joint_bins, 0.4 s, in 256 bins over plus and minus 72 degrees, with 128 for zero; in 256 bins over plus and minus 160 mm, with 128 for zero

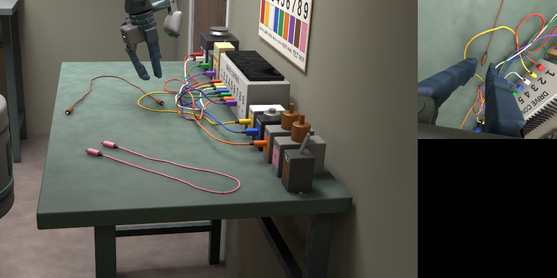R joints -4 25 115 -1 25 91, 569 35 91, 25 1 -97, 97 6 25, 22. Torso joints 137. Base. Camera 4 -1450 520, 41 84 -36, 90 -43 4

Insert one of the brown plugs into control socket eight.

125 141 125 115 120 145 62 128 128 128 128
